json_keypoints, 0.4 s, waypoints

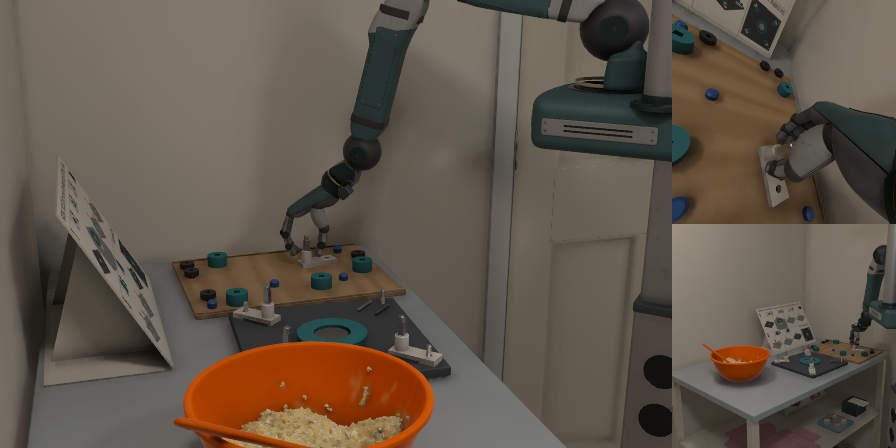R 604 142 45, 0 0 -100, 97 22 0, 34, tips 15 22 124, 23 71 125, 7 71 125. Base. Camera -313 1590 606, 48 -83 -28, -86 -50 0
{"arm": {"points": [604.7, 142.2, 165.2, 578.0, 136.2, 45.3, 630.7, 148.4, 45.1], "thumb": [15.0, 22.1, 124.3], "index": [23.5, 71.4, 125.3], "middle": [6.7, 71.0, 125.4]}, "base": [0.0, 0.0, 0.000]}

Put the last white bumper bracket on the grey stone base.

{"arm": {"points": [604.6, 142.4, 160.1, 580.8, 137.1, 40.1, 628.2, 147.8, 40.1], "thumb": [15.0, 27.1, 124.3], "index": [23.5, 66.4, 125.3], "middle": [6.7, 66.0, 125.4]}, "base": [0.2, 0.0, 0.000]}
